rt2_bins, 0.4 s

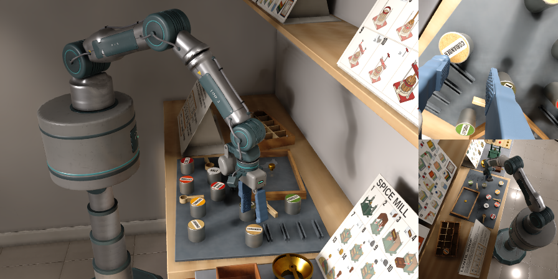R 519 -444 82, 0 2 -100, -46 89 2, 62. Base. Camera 327 -1530 847, 7 90 -43, 99 -10 -4

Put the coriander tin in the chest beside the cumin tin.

0 121 98 127 128 128 128 81 128 128 128
